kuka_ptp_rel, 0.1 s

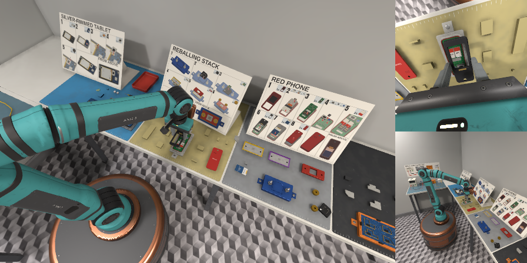R joints 17 -15 124 1 71 -30, 468 -122 61, 0 1 -100, -21 98 1, 47. Camera 108 -433 780, 49 29 -82, 58 -81 6

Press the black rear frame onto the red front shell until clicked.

PTP_REL {A1 0.09, A2 0.08, A3 0.07, A4 0.00, A5 -0.16, A6 -0.09}
GRIP(36.3)
